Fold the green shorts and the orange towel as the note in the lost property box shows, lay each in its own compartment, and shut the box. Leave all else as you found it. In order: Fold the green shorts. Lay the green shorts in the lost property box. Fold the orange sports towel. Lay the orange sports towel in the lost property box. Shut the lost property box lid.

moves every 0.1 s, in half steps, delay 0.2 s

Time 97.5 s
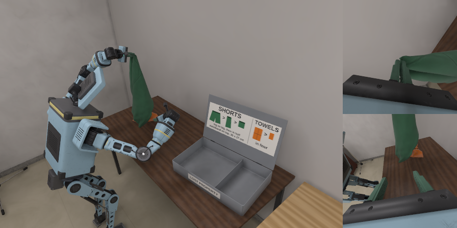C532 R455735614447547571580500560070e435746529 L415639695562533571475594478004e321662681

hold
hold
hold
hold
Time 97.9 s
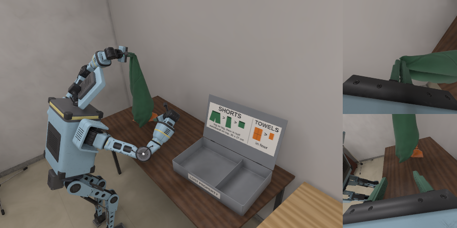C532 R455735614447547571580500560070e435746529 L415639695562533571475594478004e321662681

hold
hold
hold
hold
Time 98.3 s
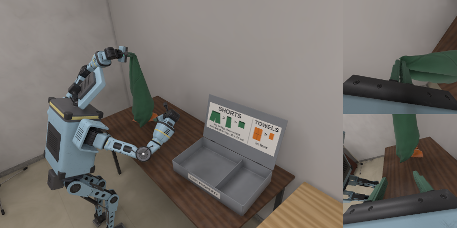C532 R455735614447547571580500560070e435746529 L415639695562533571475594478004e321662681

hold
hold
hold
hold
hold
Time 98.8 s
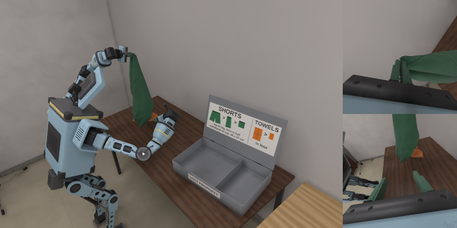C532 R455735614447547571580500560070e435746529 L415639695562533571475594478004e321662681

hold
hold
hold
hold
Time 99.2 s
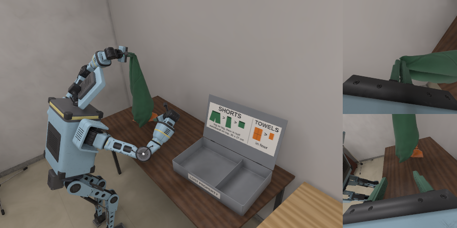C532 R455735614447547571580500560070e435746529 L415639695562533571475594478004e321662681

hold
hold
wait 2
L500500500493496489500
L500500500482490477500
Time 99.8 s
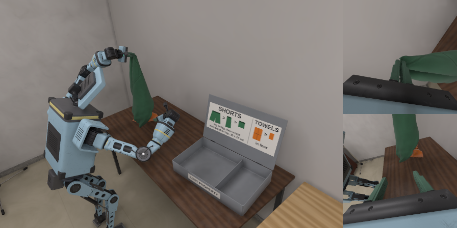C532 R455735614447547571580500560070e435746529 L415639695562533571475594478004e321662681

L500500500473484466500
L501498498465482457500
L501498498462480454500
L498498499460478454500e506506500
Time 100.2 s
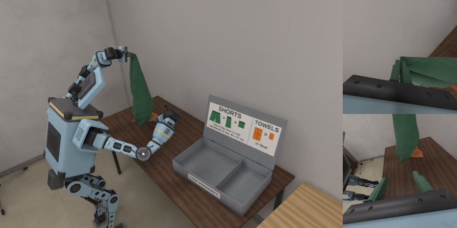C532 R455735614447547571580500560070e435746529 L415639695562533572496592461004e323664682

L500498500460478454500
L500498500463478452500
L500500500463478452500
L500500500463478452500
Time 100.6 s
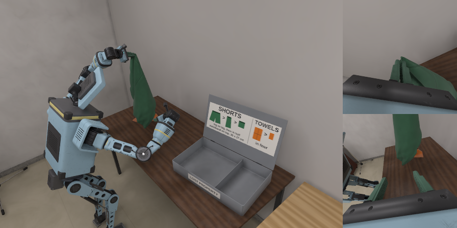C532 R455735614447547571580500560070e435746529 L415639695562533571533571438004e324666682

L498498499461478452500e506506502
L498500499460480454500
L500498500460480454500
L502500501461478452500
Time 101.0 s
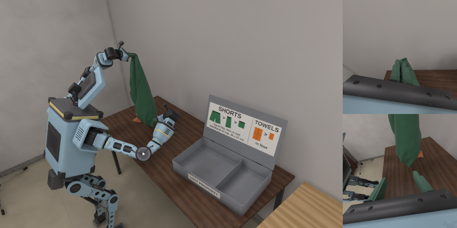C532 R455735614447547571580500560070e435746529 L415639695562533571563533430004e326668683

L501498498463478452500
L498500499462478454500
L498498499461478452500e506510500
L500500500461478452500
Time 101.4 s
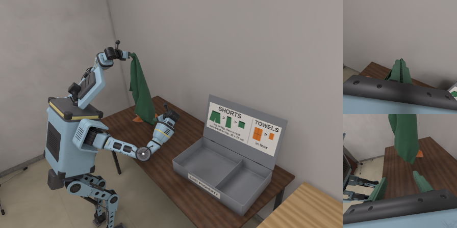C532 R455736614447547571580500560070e434746529 L415639695562533571578487438004e329671683

L501498498463478452500
L501498498463478452500
L500500500462480454500
L500500500462480454500e509510499
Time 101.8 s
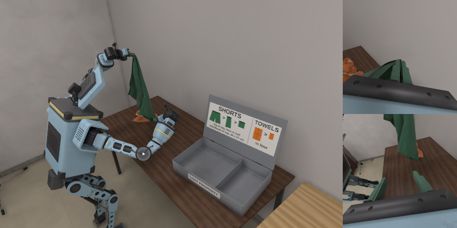C532 R455735614447547571580500560070e435746529 L415639695562533572574444462004e331674682

L501498498461478452500
L501498498462478454500
L500500500470482463500
L498500499479488472500
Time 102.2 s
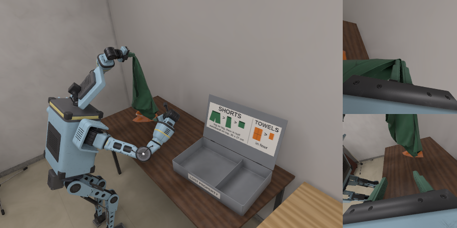C532 R455735614447547571580500560070e435746529 L415639695562533571552415494004e334676681

L498500499490494486500
hold
hold
L500498500501500498500
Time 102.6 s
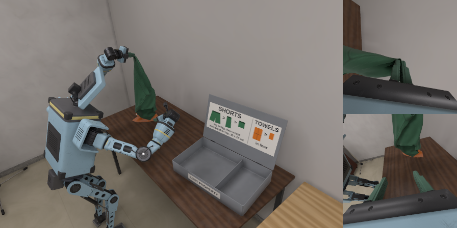C532 R455735614447547571580500560070e435746529 L415639695562533571538408510004e335678681

L500498500
hold
hold
hold
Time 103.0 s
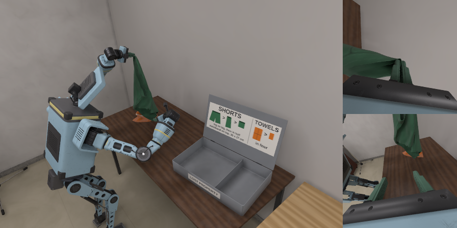C532 R455735614447547571580500560070e435746529 L415639695562533572537408510004e335678681

hold
hold
hold
hold
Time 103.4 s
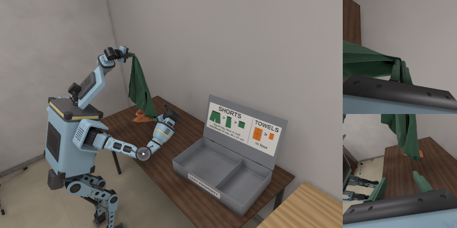C532 R455735614447547571580500560070e435746529 L415639695562533572537408510004e335678681

hold
hold
hold
hold
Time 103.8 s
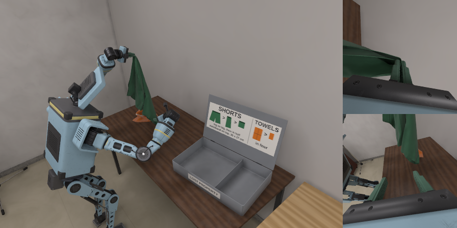C532 R455735614447547571580500560070e435746529 L415639695562532572537408510004e335678681

hold
hold
hold
hold
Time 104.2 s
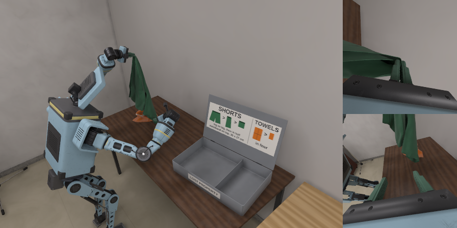C532 R455735614447547571580500560070e435746529 L415639695562533572537408510004e335678681

hold
hold
hold
hold
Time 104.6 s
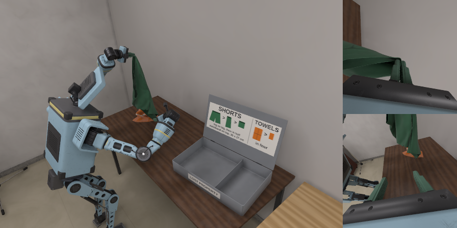C532 R455735614447547571580500560070e435746529 L415639695562533572537408510004e335678681

hold
hold
hold
hold
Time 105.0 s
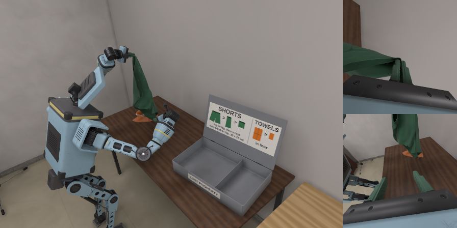C532 R455735614447547571580500560070e435746529 L415639695562533572537408510004e335678681

hold
hold
hold
hold
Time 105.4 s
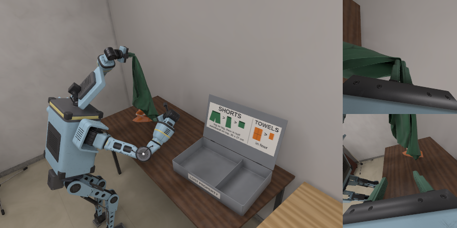C532 R455735614447547571580500560070e435746529 L415639695562533572537408510004e335678681

hold
hold
hold
hold
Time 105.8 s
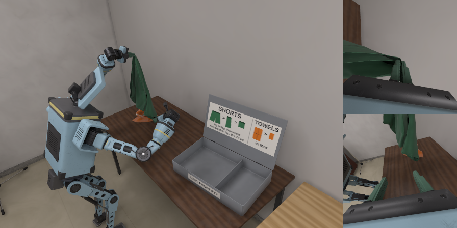C532 R455735614447547571580500560070e435746529 L415639695562533572537408510004e335678681

hold
hold
hold
hold
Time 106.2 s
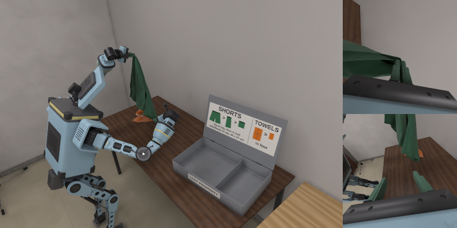C532 R455735614447547571580500560070e435746529 L415639695562533572537408510004e335678681

hold
hold
hold
hold
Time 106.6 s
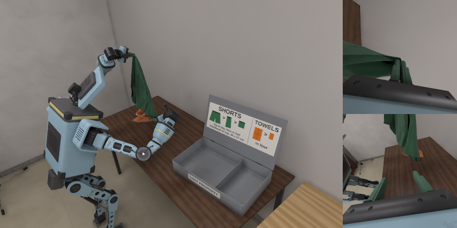C532 R455735614447547571580500560070e435746529 L415639695562533572537408510004e335678681

hold
hold
hold
hold
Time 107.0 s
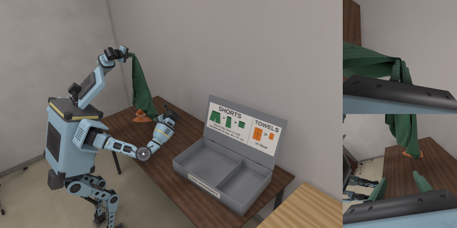C532 R455735614447547571580500560070e435746529 L415639695562533572537408510004e335678681

hold
hold
hold
hold
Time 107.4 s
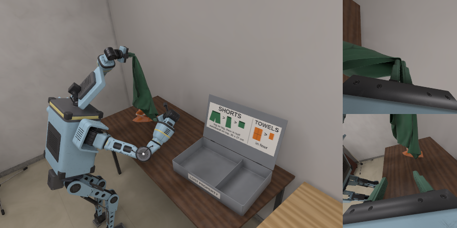C532 R455735614447547571580500560070e435746529 L415639695562533572537408510004e335678681

hold
hold
hold
hold
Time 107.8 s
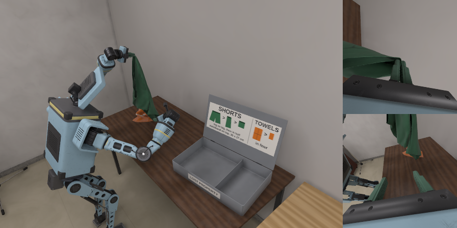C532 R455735614447547571580500560070e435746529 L415639695562533572537408510004e335678681

hold
hold
hold
hold
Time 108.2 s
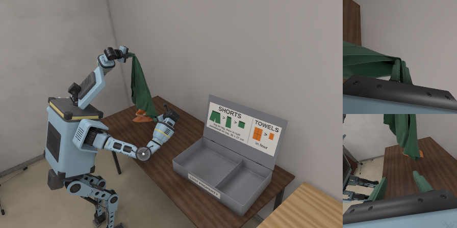C532 R455735614447547571580500560070e435746529 L415639695562533572537408510004e335678681

hold
hold
hold
hold
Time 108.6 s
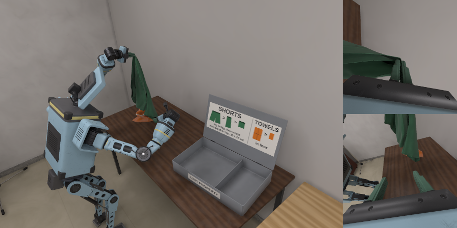C532 R455735614447547571580500560070e435746529 L415639695562533572537408510004e335678681

hold
hold
hold
hold
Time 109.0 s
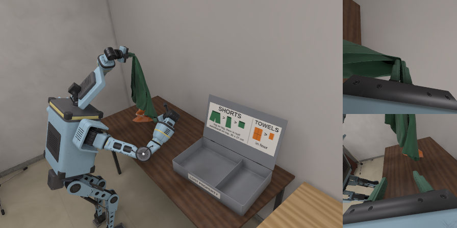C532 R455735614447547571580500560070e435746529 L415639695562533572537408510004e335678681

hold
hold
hold
hold
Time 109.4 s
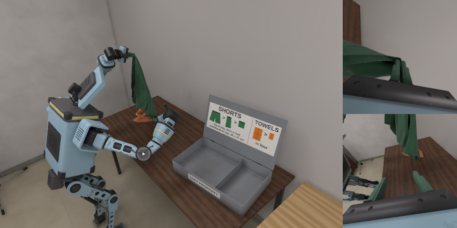C532 R455735614447547571580500560070e435746529 L415639695562533572537408510004e335678681

hold
hold
hold
hold
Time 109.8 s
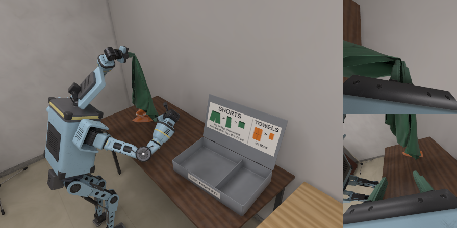C532 R455735614447547571580500560070e435746529 L415639695562533572537408510004e335678681

hold
hold
hold
hold
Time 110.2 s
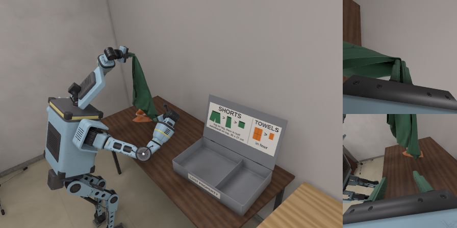C532 R455735614447547571580500560070e435746529 L415639695562533572537408510004e335678681

hold
hold
hold
hold
hold
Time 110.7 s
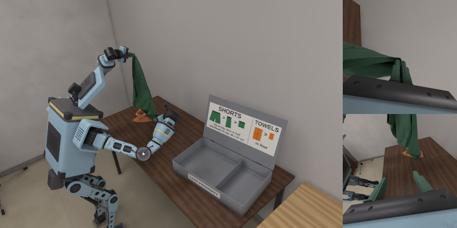C532 R455735614447547571580500560070e435746529 L415639695562533572537408510004e335678681

hold
hold
hold
hold
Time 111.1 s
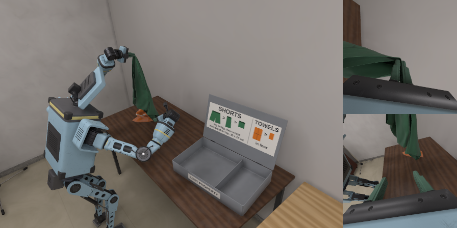C532 R455735614447547571580500560070e435746529 L415639695562533572537408510004e335678681

hold
hold
hold
hold
